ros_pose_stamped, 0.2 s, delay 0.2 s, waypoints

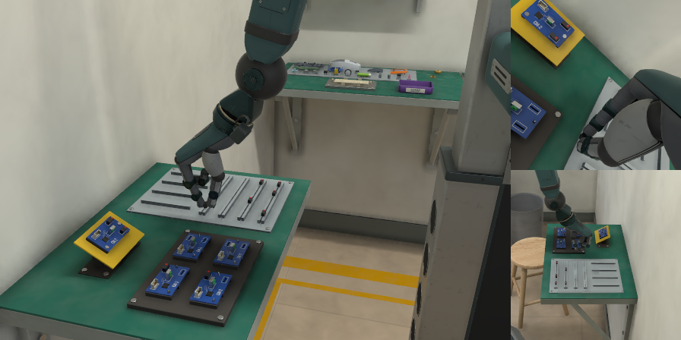R 33 -516 48, 0 9 -100, -7 -99 -9, 0, tips 15 36 124, 16 54 126, 6 44 72. Base. Camera 709 -257 427, -88 -22 -41, -25 97 0
pose: {position: {x: 0.0330, y: -0.5162, z: 0.0481}, orientation: {x: -0.998, y: 0.037, z: 0.001, w: 0.045}}
gripper: {position: 0.0000}
thumb: {thumb_x: 0.0148, thumb_y: 0.0359, thumb_z: 0.1242}
index: {index_x: 0.0162, index_y: 0.0536, index_z: 0.1260}
middle: {middle_x: 0.0064, middle_y: 0.0436, middle_z: 0.0716}
base: {forward: 0.0000, left: 0.0000, turn_left: 0.000}

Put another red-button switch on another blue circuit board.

pose: {position: {x: 0.0324, y: -0.5159, z: 0.0481}, orientation: {x: -0.998, y: 0.037, z: 0.001, w: 0.042}}
thumb: {thumb_x: 0.0151, thumb_y: 0.0383, thumb_z: 0.1236}
index: {index_x: 0.0167, index_y: 0.0516, index_z: 0.1255}
middle: {middle_x: 0.0064, middle_y: 0.0435, middle_z: 0.0719}
base: {forward: 0.0573, left: 0.0001, turn_left: 0.003}
